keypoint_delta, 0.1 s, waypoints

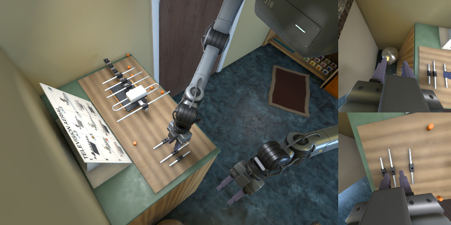R 56 870 392, -16 98 -12, -61 0 80, 27. L 224 760 162, -53 77 -36, -57 0 82, 44. Base. Camera 967, 3 84 54, 100 -4 0

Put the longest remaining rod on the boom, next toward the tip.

R507520493500500498500500498 L500500500 B500500500
